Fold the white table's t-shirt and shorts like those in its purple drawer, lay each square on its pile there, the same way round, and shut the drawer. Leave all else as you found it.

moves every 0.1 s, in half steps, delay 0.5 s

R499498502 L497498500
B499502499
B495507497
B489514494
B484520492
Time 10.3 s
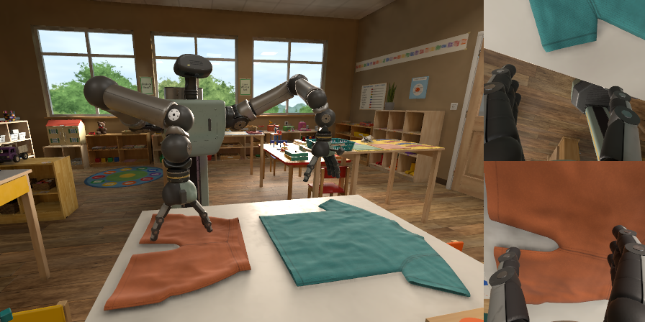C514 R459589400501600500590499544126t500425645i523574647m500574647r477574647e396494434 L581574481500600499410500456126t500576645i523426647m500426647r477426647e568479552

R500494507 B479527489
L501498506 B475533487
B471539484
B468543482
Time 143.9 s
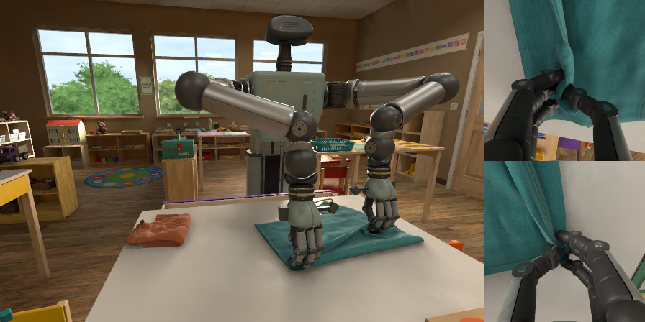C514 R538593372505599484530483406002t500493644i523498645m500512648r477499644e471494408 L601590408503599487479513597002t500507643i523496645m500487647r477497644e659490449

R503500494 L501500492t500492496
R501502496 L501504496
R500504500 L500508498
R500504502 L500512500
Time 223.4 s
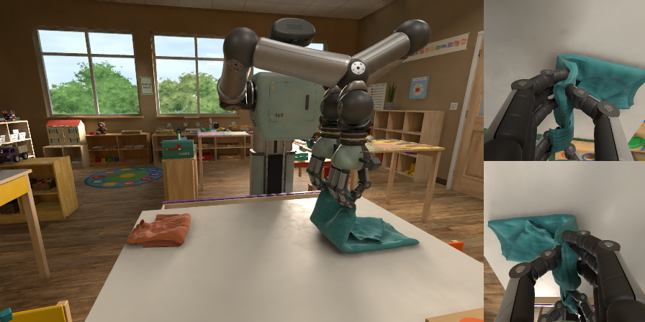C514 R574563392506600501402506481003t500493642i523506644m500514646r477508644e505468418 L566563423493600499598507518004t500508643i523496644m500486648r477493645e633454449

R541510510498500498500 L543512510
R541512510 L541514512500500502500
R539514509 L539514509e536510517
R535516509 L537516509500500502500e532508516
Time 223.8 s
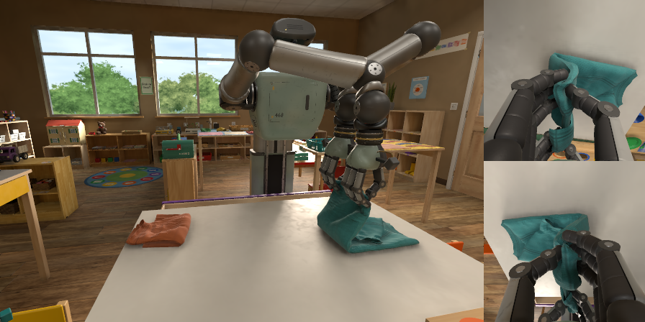C514 R586564394506600502402506481003t500493642i523506644m500514646r477508644e514469419 L578563425491600499598509518004t500508643i523496644m500486648r477493645e643454453

R531518508500500498500 L533518508500500502500
R529520507 L531520508500500502500
R528520505 L529520507
R528520505 L527522509500500502500
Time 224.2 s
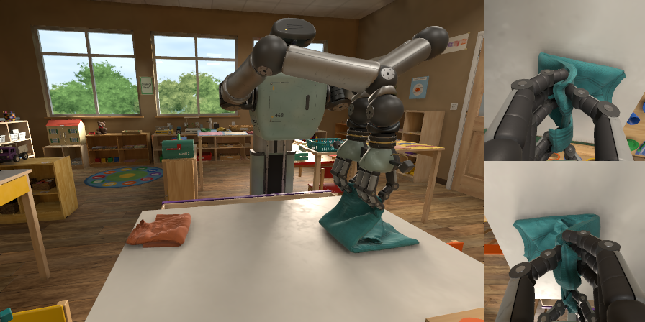C514 R595567396507600501402507481003t500493642i523506644m500514646r477508644e523472422 L587567426490599498598510518004t500508642i523496644m500486648r477493645e652457457

R525522507 L523524508
R521524508 L521524508500500502500
R517524505 L517524505
R516524503r500497499 L515524505
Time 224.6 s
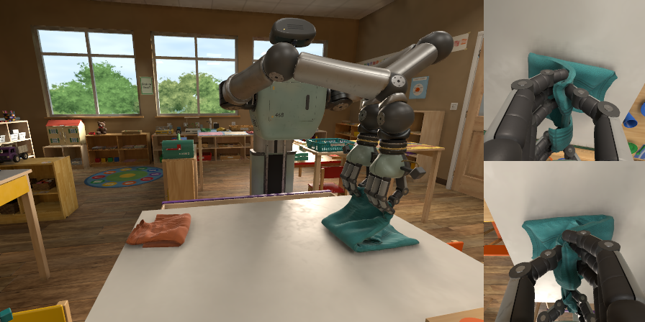C514 R601571397507600502402508481003t500493642i523506644m500514646r477508644e530476424 L594570428488599498598512518004t500508642i523496644m500486648r477493645e658459460

R513524505500500498500e519532508 L513524505500500502500r500505498
R509526504e515534505 L513524505e527536509
R509524504 L511526504e526548505
R507524503 L507526503500500502500e520540504
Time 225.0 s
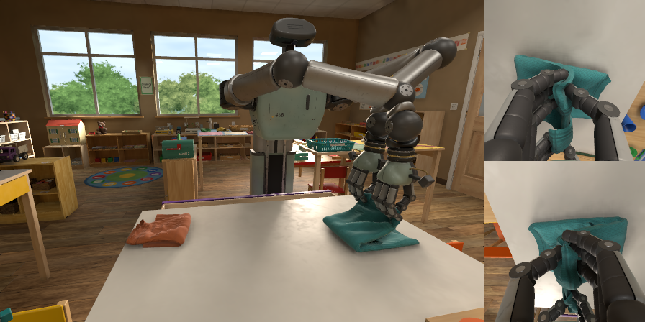C514 R608577398507600502402508481003t500493642i523506644m500514646r477508645e537481426 L600577429486599498597514518004t500508642i523496644m500486648r477493645e663464462

R504524503 L504524503e516532503
R501524504498500498500 L503524505e514532503
R502522502 L501524504e510530500
R500520502 L500520502500500502500e508528501
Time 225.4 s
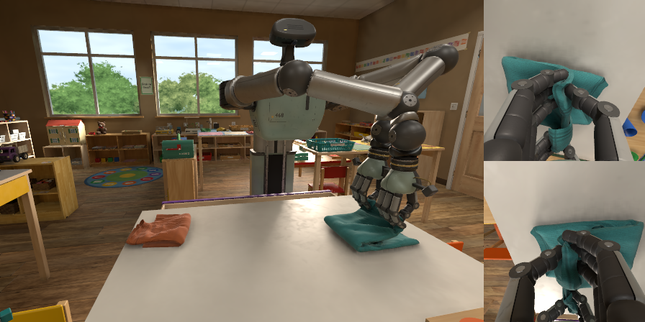C514 R610582399508600502402508482003t500493642i523506644m500514646r477508645e540487428 L602582429485599498597515518004t500508642i523496644m500486648r477494645e667471463

R498512502 L500512502
hold
hold
hold
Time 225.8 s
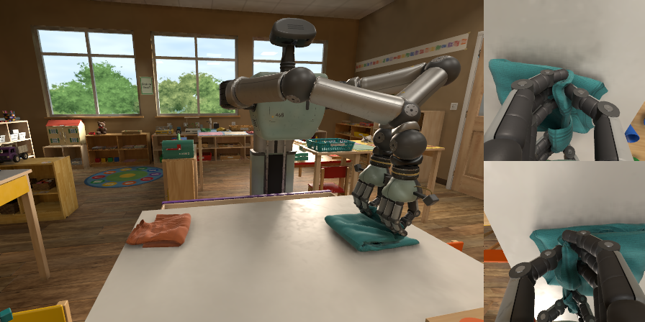C514 R612589399509600502402509482003t500493642i523506644m500514646r477508645e541491429 L604588430484599498597516518004t500508642i523496644m500486648r477494645e670478463

hold
hold
R496498501
R494498501
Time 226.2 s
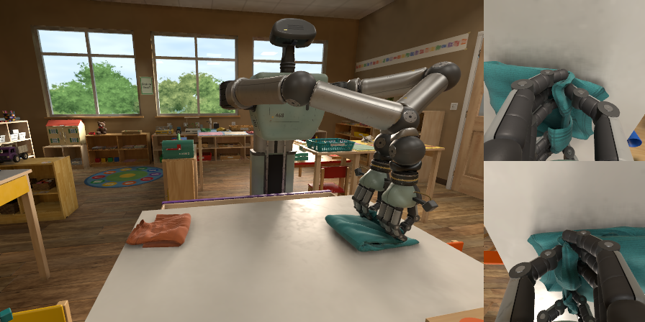C514 R612590399509600501402509482003t500493642i523506644m500514646r477508645e542492429 L604590430483599497597517518004t500508642i523496644m500486648r477494645e671480464

hold
hold
hold
hold
hold
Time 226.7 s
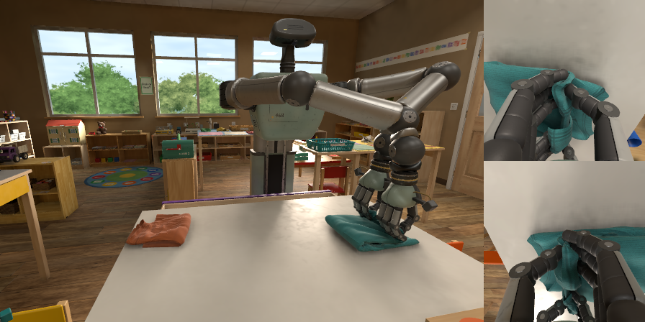C514 R612590399509600501402509482003t500493642i523506644m500514646r477508645e541492429 L604590430483599498597517518004t500508642i523496644m500486648r477494645e671480464

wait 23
Rt500506498i500499500 Lt500492497i500501500m500511496r500503499
R499498504502500498500t500499500i500503501m500496499r500502501 L498498502498500498500t500499499i500496501m500506497r500498500
Rt500492503i500508502m500501500r500507502 L500498502499498496500t500507502i500490502m500500499r500492501
R500498502500500498500t500489503i500510502m500503500r500509502 Lt500511502i500488502m500497499r500490501
R502498502t500489503m500504500r500508501 L500498500501500496500t500511502i500489501r500491500
R501498504t500491502 L502498500t500509501i500494500m500497499r500495500e497508495
Rt500496500r500502500 Lt500504501i500498500e498500498
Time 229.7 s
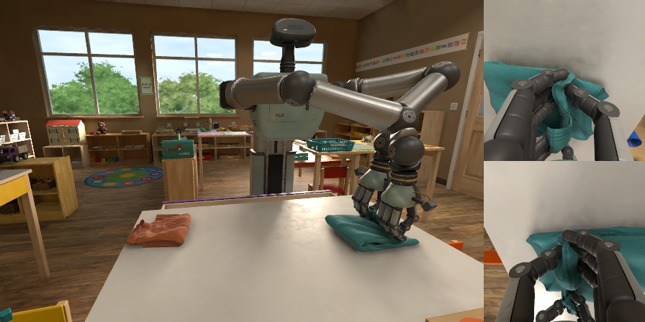C514 R612590399509600502402509482003t500493642i523507644m500514646r477508645e541492429 L604590430483599497597517518004t500508643i523495645m500486648r477493646e670480464

R499498504t500499500 Lt500501500e491482494
Le483472491
R498498502500500498500t500497500i500504500m500503500r500504500 L498498502498500498500t500501500i500499500r500499500
R500496502501500496500t500494500i500507500m500506500r500507500 L502496502499500496500t500503500i500496500m500497500r500496500
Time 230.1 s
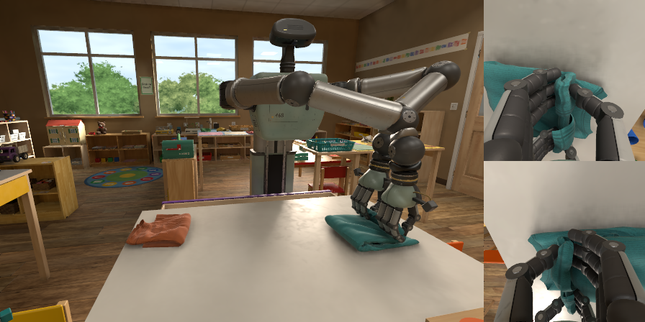C514 R613590399510599502402510482016t500483645i523516646m500516647r477516647e542492429 L605590430486599497597514518016t500517644i523484646m500484647r477484646e670480463

R502496502m500506500 L504496503501500494500t500505500i500494500m500494500r500494500
R503496505500500498500 L504496503501500494500t500505500i500494500r500494500
R505498505501500496500 L504496503501500494500e484486489
R504496503m500501500r500499500 L506496503501500492500t500501500i500499500m500499500r500499500e478480486
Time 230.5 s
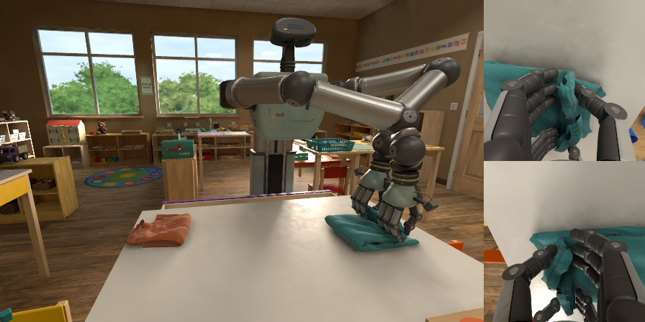C514 R613590400510599502402510482019t500481645i523517646m500518647r477517647e541492429 L605590430486599497597514518019t500520645i523483646m500483646r477483646e668476462

R504496503501500496500t500497500i500503500m500503500r500503500 L506496501501500492500t500503500i500497500m500497500r500497500e482484488
R506496503501500496500t500493500i500506500m500506500r500506500 L506498503501500494500t500506500i500494500m500493500r500494500
R506498503501500496500t500494500i500506500 L506498503501500494500t500507500r500494500
R505498505501500494500 L506498503501500494500t500505500e499506496
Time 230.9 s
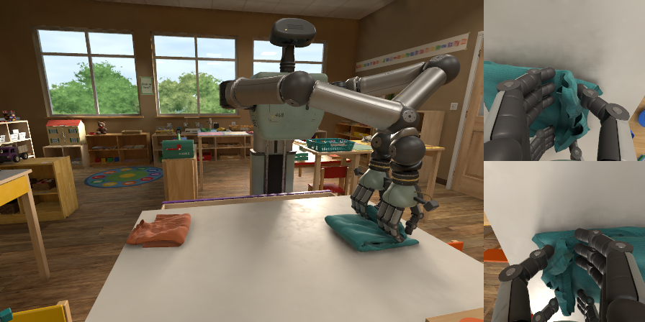C514 R614590400512599503402512482030t500475645i523523647m500523647r477524647e541492428 L606590430490599498598510518029t500524645i523477646m500478646r477477646e666474460

R503498505501500494500 L506498503501500494500e499508496
R504498503499500496500 L506498503501500494500
R504498503501500496500 L504500503501500494500
R501498504500500498500
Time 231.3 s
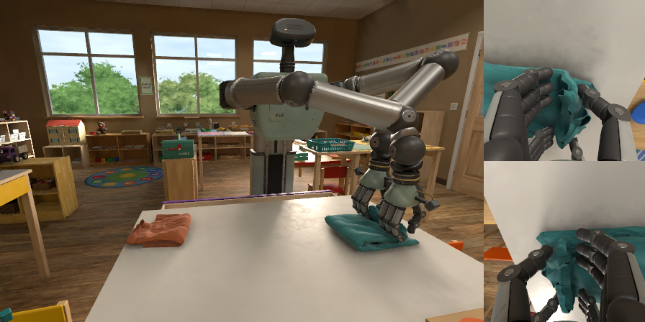C514 R616589400515599504403516482040t500470645i523528647m500528647r477528647e541492428 L608589430496600499598504518039t500529645i523472647m500472646r477472646e663471458

hold
hold
hold
hold
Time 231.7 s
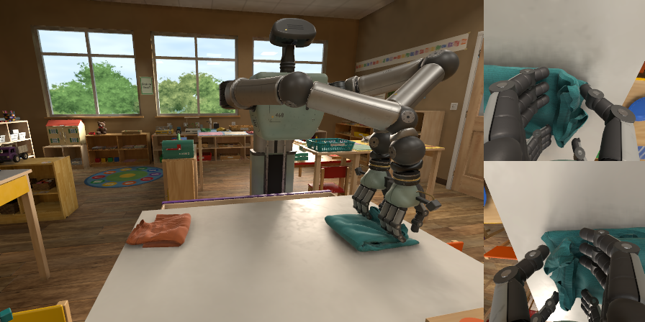C514 R617589400518598504404519482043t500469645i523530647m500530647r477530647e539493427 L610589431500600500598500518043t500531645i523470647m500470646r477470646e662472457

hold
L496498501
hold
L496498501
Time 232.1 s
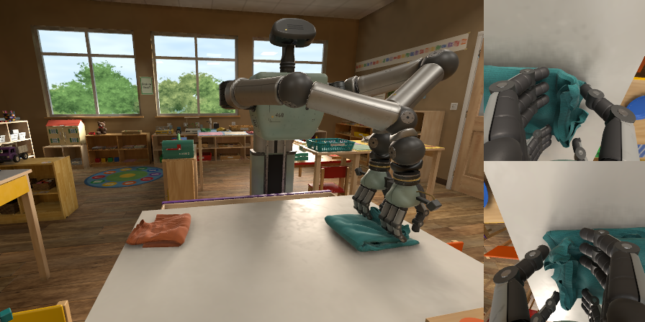C514 R618589401519598504404519482043t500469645i523530647m500530647r477530647e539493427 L610590431500600500598500519044t500531645i523470647m500470646r477470646e662472457

hold
hold
hold
hold
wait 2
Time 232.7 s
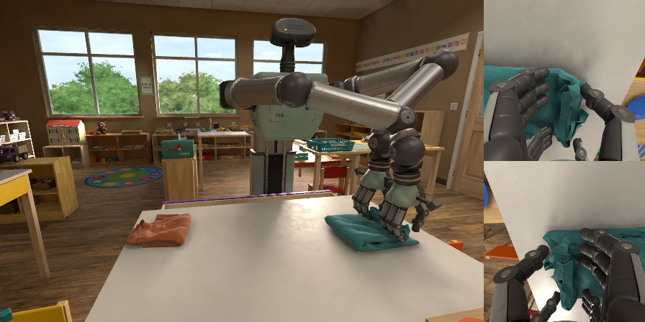C514 R618589400519598504404519482043t500469645i523530647m500530647r477530647e539493427 L609589431500600500598500519044t500531645i523470647m500470646r477470646e661472457

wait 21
R502496502501500496500 L506498501
R507496503501500492500 L514498503500500498500e511514506
R511498504501500492500 L516498503501500496500e515518507
R514498503499500492500 L516498503501500496500e513518506
R514496503499500492500 L516498501501500496500e511514506
R509496504501500492500 L516498503e513514508
R511496506501500492500 L514498503e516514511
R513496506501500492500 L516498503e514518511
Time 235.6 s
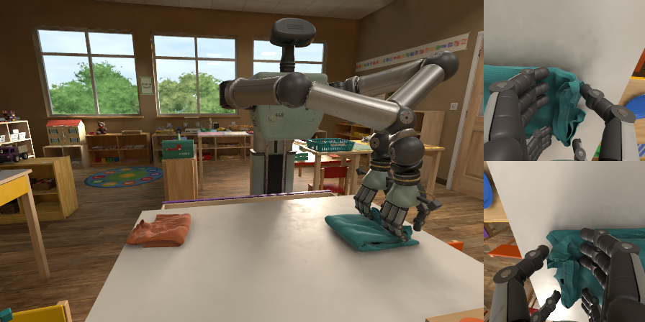C514 R620589401522597505404523482044t500469645i523530647m500530647r477530647e538493426 L612590431501600500598499519044t500531645i523470647m500470646r477470646e664474458

R513496506501500492500 L516498503e518516513
R513496505501500492500 L515500505e516516513
R513498505501500492500 L517500505500500498500e516516513
R513498505501500492500 L518500503e516516513
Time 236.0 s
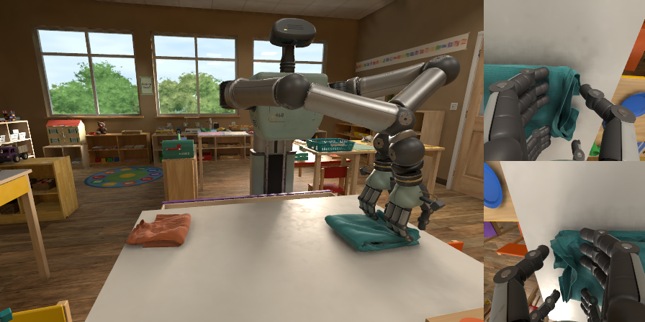C514 R623589401528596505406529482044t500469645i523530647m500530647r477530647e537494425 L616589431503600501598497518044t500531645i523470647m500470646r477470646e667477461

R513498505502500490500 L518500503
R513500505502500490500 L518502503
R513500506502500490500 L516502503
R515496505502500490500 L515500505
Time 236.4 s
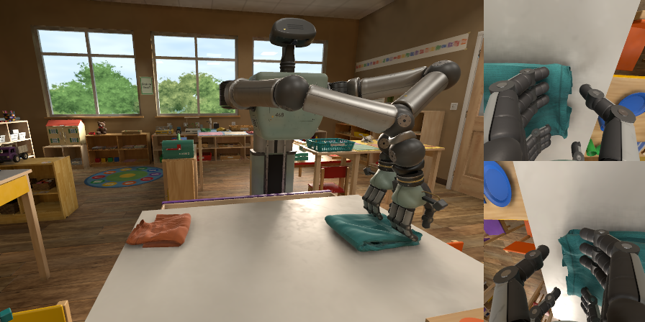C514 R627588402533594506408534483044t500469645i523530647m500530647r477530647e536495425 L620590431503600501598497518044t500531645i523470647m500470646r477470646e671480464

R513494505502500490500 L515496507
R511492506501500492500 L515492507
R507486505501500494500 L511488506500500502500
R506480503 L509484508
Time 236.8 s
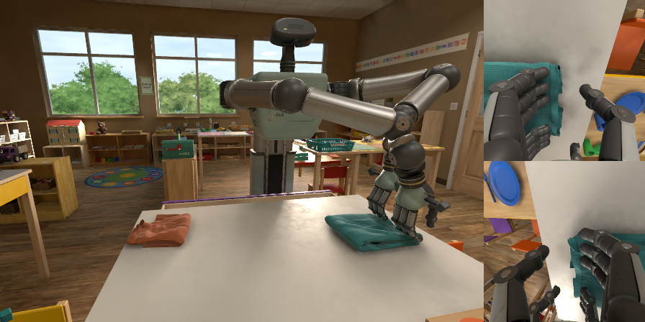C514 R630589403540591508410540483044t500469645i523530647m500530647r477530647e535497425 L624590432504600501598496518044t500531645i523470647m500470646r477470646e674481467

R504476503499500496500 L507478507500500502500
R501472504499500496500 L507474507500500502500
R498470502501500496500 L505472507500500502500
R498470502 L503472507499500504500
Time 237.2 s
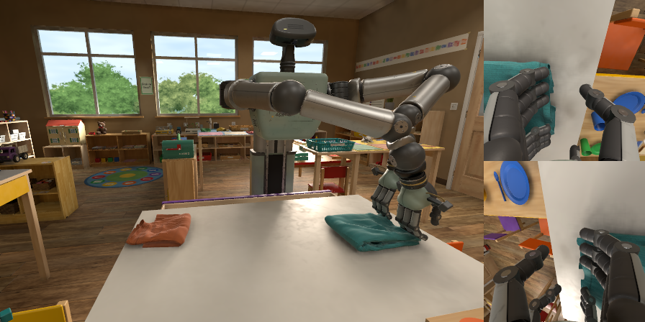C514 R634586403545589509413546484044t500469645i523530647m500530647r477530647e534498424 L628589433503600501598497518044t500531645i523470647m500470646r477470646e676481470

R500480502500500498500 L501480504
hold
hold
R496498501
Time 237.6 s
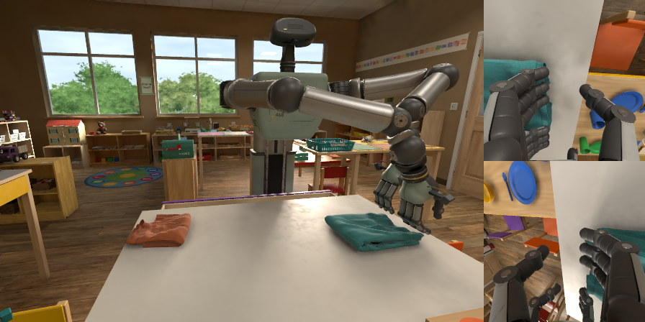C514 R634581403547588509414548484044t500469645i523530647m500530647r477530647e532496423 L629584434501600500598499518044t500531645i523470647m500470646r477470646e679479475

hold
R495498503500502500500t500498500i500501500m500501500r500501500 Lt500502500i500498500m500498500r500498500
R485494503503510505500t500495500i500505500m500505500r500505500 L501496504
R475492502506516511500t500492500i500508500m500508500r500508500 L503492505i500498500r500498500
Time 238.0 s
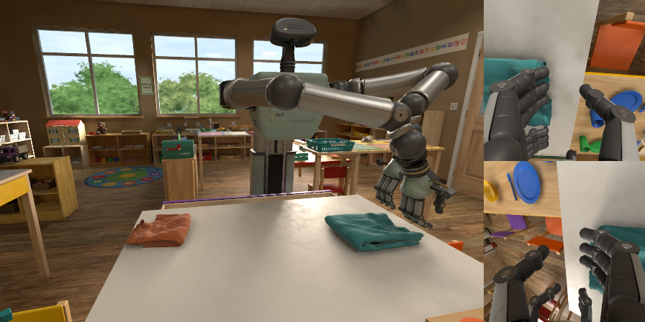C514 R635579403548587509414549484044t500469645i523530647m500530647r477530647e531495422 L630582434500600500598500518044t500531645i523470647m500470646r477470646e680478477

R473490501506520513500t500489500i500511500m500511500r500511500 L503490505
R473490505506522513500t500488500i500512500m500512500r500512500 L503490505
R471492505506522513500 L503492505
R471494505506520513500 L501492504
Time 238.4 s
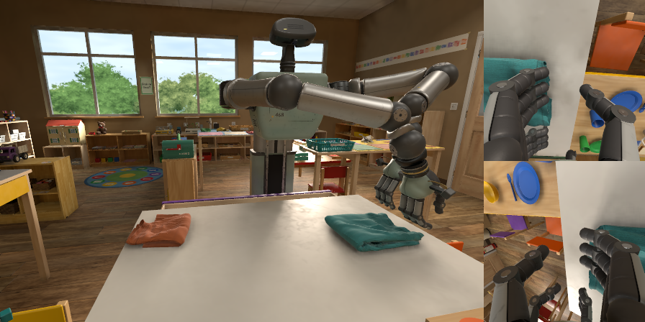C514 R633579403546589508412546489048t500466645i523532647m500532647r477532647e531494422 L630582435500600500598500518046t500533645i523469647m500469646r477469646e680478477

R471494505506522513500 L503492505
R469492504508522514500 L503492507
R468494506508522514500 L503492507500500498500
R468496506506522513500t500498500i500502500m500502500r500502500 L503492505
